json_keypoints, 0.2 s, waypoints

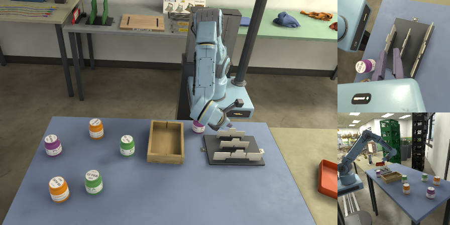R 489 -23 146, -41 65 -64, 87 49 -5, 16. Camera 1249 -327 803, -78 7 -63, 3 100 7
{"arm": {"points": [537.8, -101.8, 222.5, 473.5, -32.3, 146.7, 504.9, -14.4, 145.0]}}

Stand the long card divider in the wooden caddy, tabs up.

{"arm": {"points": [547.1, -89.3, 209.3, 495.4, -10.6, 132.7, 529.3, 1.8, 131.1]}}
